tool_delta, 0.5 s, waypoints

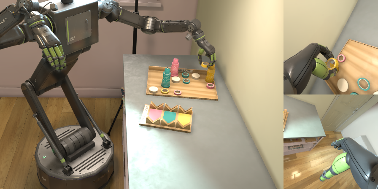R -307 668 1199, 0 100 0, 75 0 -66, 96, tips 15 -12 123, 21 106 124, 4 106 125, -13 107 122, -28 104 102. L 409 942 1735, 0 100 0, -85 1 52, 34, tips 15 -23 124, 23 -71 125, 6 -72 125, -10 -41 57, -22 -42 51. Base. Camera 1081, 3 56 83, 100 -5 0

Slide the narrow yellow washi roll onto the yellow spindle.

R500500500500500500500 L434466472501500499485t501489498i500504499m500506498r500498499l500500500
